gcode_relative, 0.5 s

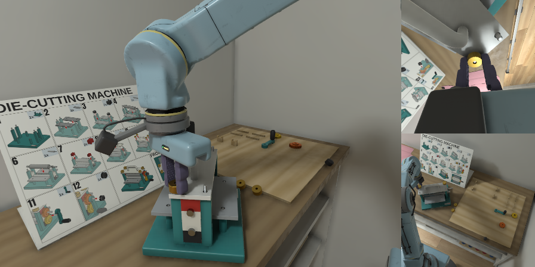R 490 248 144, -1 0 -100, -99 11 1, 23. Base. Camera 227 464 336, 64 -70 -32, -75 -66 -3

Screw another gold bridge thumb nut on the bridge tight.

G91 G1 X-1.4 Y-5.5 Z0.1 A-0.2 B-0.1 C-29.2 S37.6
